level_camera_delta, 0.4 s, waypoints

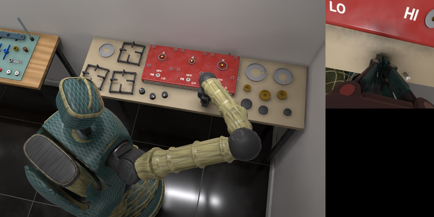R 107 1634 762, -1 100 0, 96 0 -29, 4. Base. Camera 2482, -7 91 41, 100 8 0

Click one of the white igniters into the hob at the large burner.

R525417554500500500497 B500500500
